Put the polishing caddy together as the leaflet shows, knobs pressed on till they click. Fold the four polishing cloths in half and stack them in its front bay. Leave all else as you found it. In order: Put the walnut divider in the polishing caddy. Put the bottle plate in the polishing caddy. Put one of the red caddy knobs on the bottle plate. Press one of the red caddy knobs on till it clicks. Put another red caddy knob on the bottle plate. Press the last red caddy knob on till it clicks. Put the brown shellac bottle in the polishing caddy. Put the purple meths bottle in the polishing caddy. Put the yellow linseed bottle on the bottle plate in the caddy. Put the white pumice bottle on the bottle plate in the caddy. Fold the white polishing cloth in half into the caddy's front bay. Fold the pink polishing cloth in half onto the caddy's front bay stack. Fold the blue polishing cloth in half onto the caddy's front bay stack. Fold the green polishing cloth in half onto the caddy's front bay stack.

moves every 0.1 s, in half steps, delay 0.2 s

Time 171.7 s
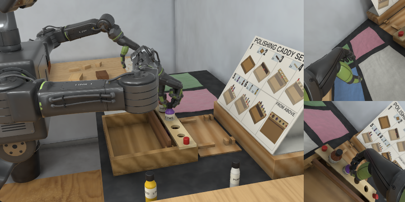C522 R510614521500600500589500545014t514531624i523560625m506560625r490543556l478542551e488567431 L474598604500600500402500480065t515493624i521413625m504413625r487413622l472410609e377567617

hold
R498496496
hold
R499498498
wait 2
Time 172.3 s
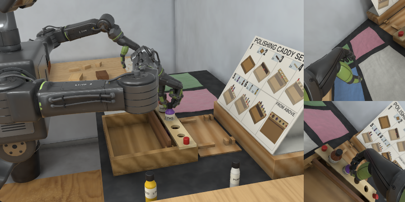C522 R510614520500600500589500545014t514531624i523560625m506560625r490543556l478542551e488567431 L474598604500600499402500480065t515493624i521413625m504413625r487413622l472410609e377567617

hold
Rt501510497i499495498m500495498
Rt500501500i500499500m500499500
Rt500498500i500502500m500502500
R497498497t500496500i500504500m500504500
Rt500492500i500510500m500511500r500499502l500499501
Rt501490500i500512500m500513500r500498504l501498503
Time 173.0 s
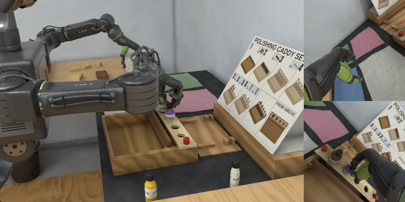C522 R510614521500600500589500545017t514529624i523562625m506561625r490543556l478542551e488567431 L474598604500600500402500480065t515493624i521413625m504413625r487413622l472410609e377567617

Rt501494500i500508500m500509500r500497505l501498506
R499498498m500503500r500499506l500500504
Rl500499502
Rr500500504l500500502
